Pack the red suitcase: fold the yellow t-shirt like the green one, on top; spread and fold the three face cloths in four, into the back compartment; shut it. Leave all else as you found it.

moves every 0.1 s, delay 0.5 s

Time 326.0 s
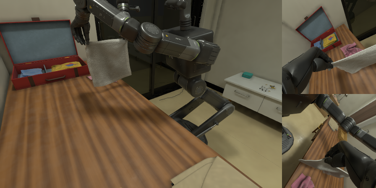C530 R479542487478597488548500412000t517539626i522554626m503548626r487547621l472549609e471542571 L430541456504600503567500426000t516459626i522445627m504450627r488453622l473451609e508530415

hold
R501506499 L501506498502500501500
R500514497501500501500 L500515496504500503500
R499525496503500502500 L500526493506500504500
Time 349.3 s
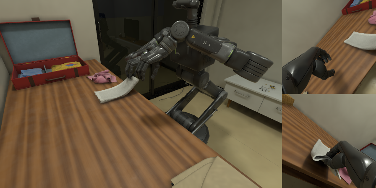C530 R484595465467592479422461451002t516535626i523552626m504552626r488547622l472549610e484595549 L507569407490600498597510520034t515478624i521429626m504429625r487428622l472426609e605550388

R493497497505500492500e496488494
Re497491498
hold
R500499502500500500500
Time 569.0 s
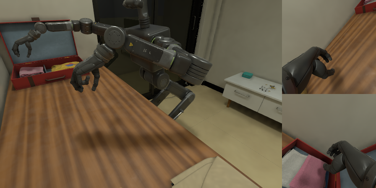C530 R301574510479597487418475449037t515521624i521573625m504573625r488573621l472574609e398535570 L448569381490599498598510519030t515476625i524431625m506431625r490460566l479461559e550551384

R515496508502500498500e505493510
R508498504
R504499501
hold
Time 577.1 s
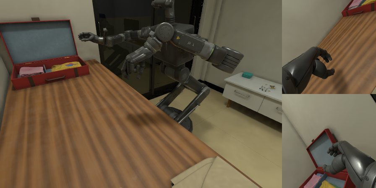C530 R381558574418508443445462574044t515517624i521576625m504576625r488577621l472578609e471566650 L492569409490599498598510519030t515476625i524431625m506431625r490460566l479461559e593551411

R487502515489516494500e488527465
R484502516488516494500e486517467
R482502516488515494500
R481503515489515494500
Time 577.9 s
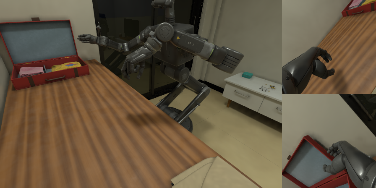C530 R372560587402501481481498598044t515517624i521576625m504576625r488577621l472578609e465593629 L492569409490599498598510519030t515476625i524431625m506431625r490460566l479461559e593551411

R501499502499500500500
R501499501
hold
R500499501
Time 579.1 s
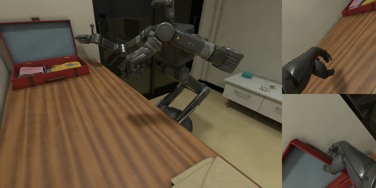C530 R364561594400506497497510599044t515517624i521576625m504576625r488577621l472578609e459595618 L492569409490599498598510519030t515476625i524431625m506431625r490460566l479461559e594551411

R488499493
R488499493
R489499492
R490499493
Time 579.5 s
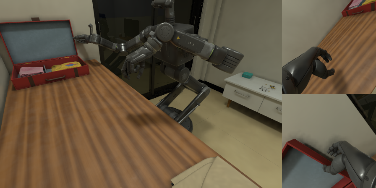C530 R360562597400506497498509600045t515516624i521576625m504576625r488577621l472578609e459593619 L492569409490599498598510519030t515476625i524431625m506431625r490460566l479461559e593551411

R493499495
R496498497
hold
hold
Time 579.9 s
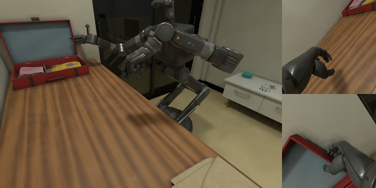C530 R355562594400506497498509600045t515517624i521576625m504576625r488577621l472578609e456593615 L492569409490599498598510519030t515476625i524431625m506431625r490460566l479461559e593551411

Rl501499500
hold
hold
R502498498501499501500
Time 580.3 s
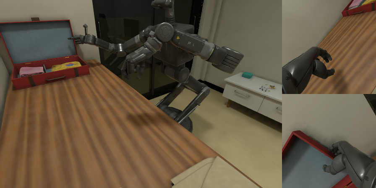C530 R352562592400506498498509600045t515517624i521576625m504576625r488577621l472580609e454592611 L492569409490599498598510519030t515476625i524431625m506431625r490460566l479461559e593551411

R504497496502498502500l501498500
R506495493504497504500
R507493491505496504500l501497501
R507492490505495504500l501497501
R507492492505495504500l501497501e503498510
R507493493505494504500
R507492493505494503500l500498500
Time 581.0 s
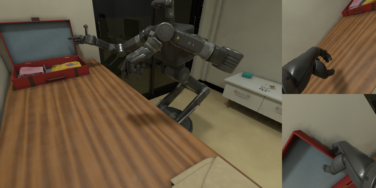C530 R352561591400505496497508600044t515517624i521576625m504576625r488577621l472581609e455592611 L492569409490599498598510519030t515476625i524431625m506431625r490460566l479461559e593551411

R506492494505494503500
R506492494505494503500
R506491495505494503500l500501499
R506491495504494502500
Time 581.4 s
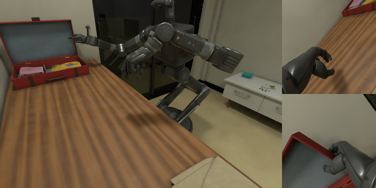C530 R355559587401500490490499599044t515517624i521576625m504576625r488577621l473578610e456593614 L492569409490599498598510519030t515476625i524431625m506431625r490460566l479461559e594551411

R505493497503495502500l500502500
R504494498503496501500
hold
hold
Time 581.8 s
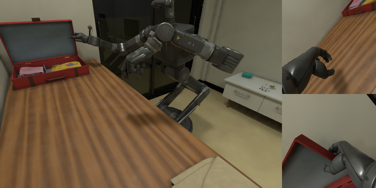C530 R357556584402497481481492598044t515517624i521576625m504576625r488577621l473577610e458592619 L492569409490599498598510519030t515476625i524431625m506431625r490460566l479461559e594551411

hold
R504496498502498501500
R507492495504496502500
R510488491507494503500
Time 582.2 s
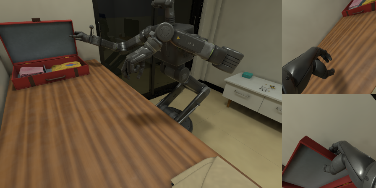C530 R359553582403496475475487596044t515517624i521576625m504576625r488577621l473579609e459591622 L492569409490599498598510519030t515476625i524431625m506431625r490460566l479461559e594551411

R511486488508492503500e502491513
R512486486509491504500e503490514
R513487485509491504500e504490514
R514491484510491504500e504492512
R514494484510492503500e504492512
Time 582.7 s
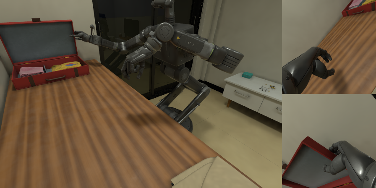C530 R360552581404496472473484595044t515517624i521576625m504576625r488577621l473579610e459590624 L492569409490599498598510519030t515476625i524431625m506431625r490460566l479461559e593551411

R514497483511492503500
R513497483511493503500
R514499482511493503500
R514499481511494504500t501501500
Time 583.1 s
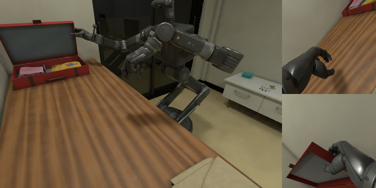C530 R364547575408495461464472589044t515517624i521576625m504576625r488577621l473579610e461587629 L492569409490599498598510519030t515476625i524431625m506431625r490460566l479461559e594551411

R515501480511494503500
R515501480511494503500
R515501481511493503500t501502500e501493506
R514502481512493503500e501492506
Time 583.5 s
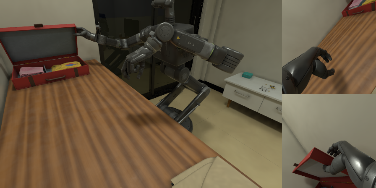C530 R369546568413498451456458579045t515516624i521576625m504576625r488577621l473579610e462584633 L492569409490599498598510519030t515476625i524431625m506431625r490460566l479461559e594551411

R514504482512494504500e500494504
R513506482512496504500
R513510482512497504500
R512511483511497503500
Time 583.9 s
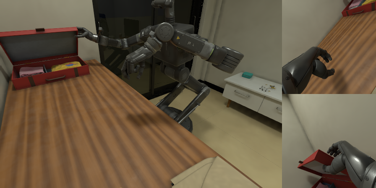C530 R375547560417502444452445568045t515516624i521576625m504576625r488577621l473579610e463583635 L492569409490599498598510519030t515476625i524431625m506431625r490460566l479461559e593551411

R511514485510497503500
R511515486510497503500
R509512489508497503500
R506508492506498502500
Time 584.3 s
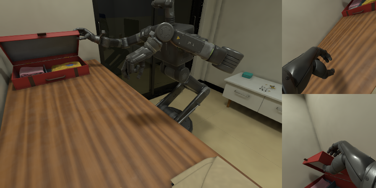C530 R380549553421507439451433556044t515517624i521576625m504576625r488577621l473579610e463581636 L492569409490599498598510519030t515476625i524431625m506431625r490460566l479461559e593551411

R504504496
Rt501502500
hold
hold
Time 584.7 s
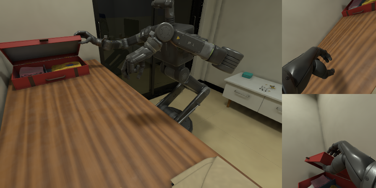C530 R384555545423514438452423542044t515517624i521576625m504576625r488577621l473579610e463583636 L492569409490599498598510519030t515476625i524431625m506431625r490460566l479461559e593551411

R502501499502499500500
R503505496505499501500
R505510493507499501500
R506513491508498501500e500498500
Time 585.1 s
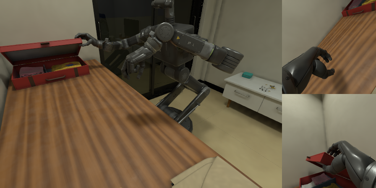C530 R386558543424516437453420537044t515517624i521576625m504576625r488577621l473579610e464584636 L492569409490599498598510519030t515476625i524431625m506431625r490460566l479461559e593551411

R506514490509497502500
R506514491510498502500
R507515491510498502500
R507515491510498501500t500502500
R507515491510498502500
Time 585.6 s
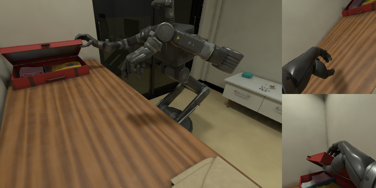C530 R387560541424519437453417532044t515517624i521576625m504576625r488577621l473579610e464584636 L492569409490599498598510519030t515476625i524431625m506431625r490460566l479461559e593551411

R507515492509499502500
R507515492509499502500t501503500
R507515493509499502500
R507516493510499502500
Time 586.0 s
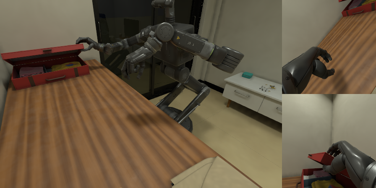C530 R389567537426525438455413519044t515517624i521576625m504576625r488577621l473579610e464583636 L492569409490599498598510519030t515476625i524431625m506431625r490460566l479461559e594551411

R506517494510499502500
R505517495510499502500e498498500
R505516497510499501500
R504513498508499501500t502501500
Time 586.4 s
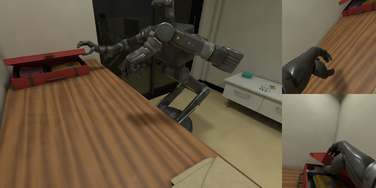C530 R391574534426531440457410507044t514517624i521576625m504576625r488577621l473579610e464585635 L492569409490599498598510519030t515476625i524431625m506431625r490460566l479461559e594551411

R503508499505499501500
R503505500503500501500
hold
hold
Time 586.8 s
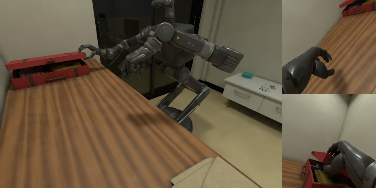C530 R393581531426537444459409494043t515518625i521576625m504576625r488577621l473579610e464585635 L492569409490599498598510519030t515476625i524431625m506431625r490460566l479461559e593551411

Rt500501499
hold
R501499500
R502500500502500499500t499502500
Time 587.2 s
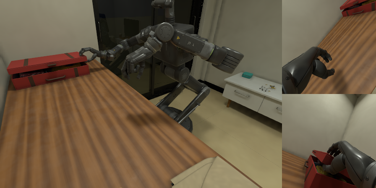C530 R394586531426540447461409486044t516518625i521576625m504576625r488577621l473579610e464585635 L492569409490599498598510519030t515476625i524431625m506431625r490460566l479461559e593551411

R502502501503500499500
R503502501503500500500
R503503501503500500500
R503502501503499500500
R503501501503499500500
R503500501503500499500
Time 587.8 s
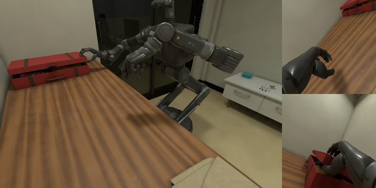C530 R395586530426541447461409485045t515517624i521576625m504576625r488577621l473579610e464585635 L492569409490599498598510519030t515476625i524431625m506431625r490460566l479461559e593551411

R503500502503500499500
R504500502502500499500
R504500502502500499500
R503500502
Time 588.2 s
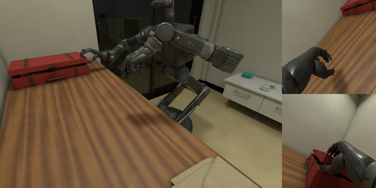C530 R395588531426543449460410482044t515517624i521576625m504576625r488577621l473579610e464584635 L492569409490599498598510519030t515476625i524431625m506431625r490460566l479461559e593551411

R503500502502500499500t500503500
R503501502
R503501502501500499500
R502501501501500499500
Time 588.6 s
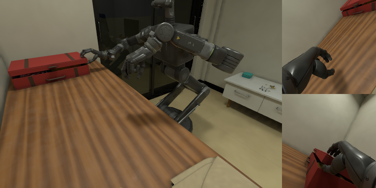C530 R396589531426546450460411478044t515517624i521576625m504576625r488577621l473579610e464583636 L492569409490599498598510519030t515476625i524431625m506431625r490460566l479461559e593551411

R503501501502500499500
R503501501502500499500t500499500
R503501502502500499500t500498500
R502501502503500499500t500496500
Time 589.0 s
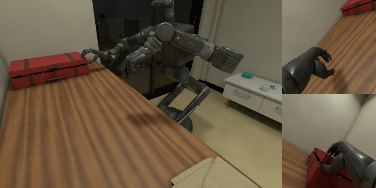C530 R397589531427548451458412476043t515518624i521576625m504576625r488577621l473579610e464582637 L492569409490599498598510519030t515476625i524431625m506431625r490460566l479461559e593551411

hold
R502499501501500499500
hold
hold
